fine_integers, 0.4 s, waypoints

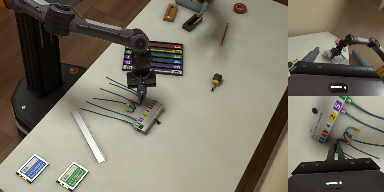R 616 -77 835, 7 6 -100, -70 -71 -9, 9. L 578 230 1097, 37 -93 -7, -83 -36 42, 110. Camera 1349 -1085 2309, -38 52 -76, 76 64 7
61553,-7671,83521,-28322,11603,-675,881,57801,23047,109657,16473,-6531,11339,11000

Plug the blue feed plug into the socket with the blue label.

62606,-7322,83361,-30962,1218,-484,9,57794,23079,109653,16472,-6542,11348,11000
